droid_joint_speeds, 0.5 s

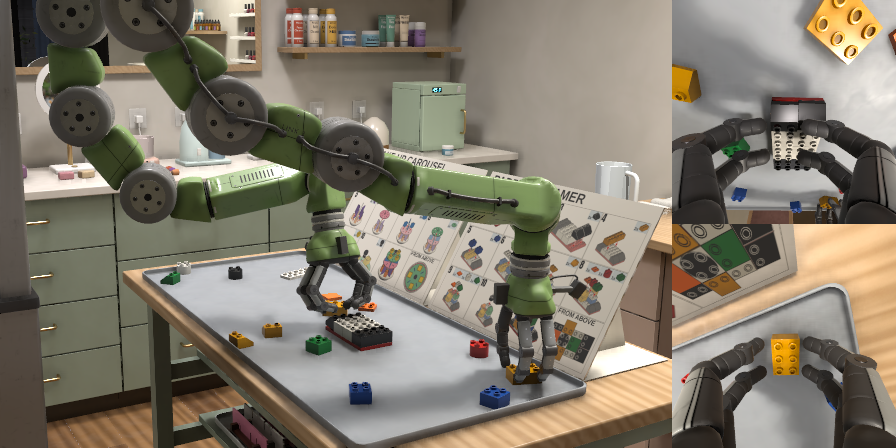R joints 15 35 23 21 152 96 -114, 618 -334 848, 0 1 -100, -34 -94 -1, 42, tips 18 -29 147, 18 29 146, -18 29 146, -18 -29 146. L joints -19 1 24 76 156 117 -18, 474 -10 863, 0 -29 -96, 100 0 0, 34, tips 18 24 130, 18 -25 131, -18 -22 130, -18 23 130. Torso joints 797. Base. Camera -249 -1289 1348, 47 85 -21, 87 -49 0

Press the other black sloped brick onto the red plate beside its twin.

[0.00, -0.02, 0.02, 0.01, -0.01, 0.01, 0.00, 0.67, 0.000, 0.000, 0.000, 0.000, 0.000, 0.000, 0.000, 0.000, 0.000, 0.000, 0.000, 0.000, 0.00, -0.01, 0.00, 0.01, 0.00, 0.00, 0.00, 0.75, 0.000, 0.000, 0.000, 0.000, 0.000, 0.000, 0.000, 0.000, 0.000, 0.000, 0.000, 0.000, 0.000, 0.000, 0.000, 0.000]
